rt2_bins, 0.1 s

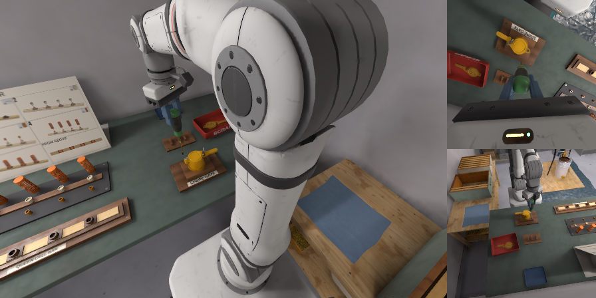R 450 25 232, -2 0 -100, -49 87 1, 29. Camera -7 107 562, 59 -33 -73, -49 -87 0

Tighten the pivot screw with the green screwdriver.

0 127 128 134 130 128 166 255
